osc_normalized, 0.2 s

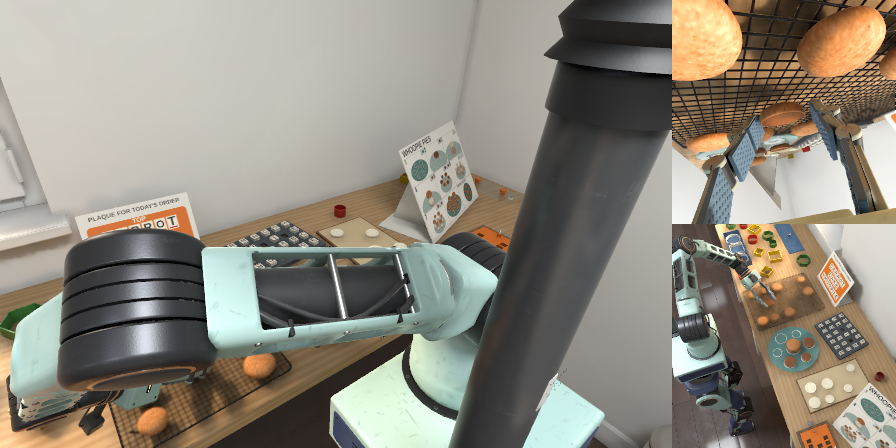R 411 261 39, 39 -68 -61, 87 49 1, 61. Base. Camera -157 360 647, 69 -53 -50, -59 -80 3

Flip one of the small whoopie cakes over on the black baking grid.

[0.000, 0.000, 0.017, 0.000, 0.000, 0.000, 0.12, 0.000, 0.000, 0.000]
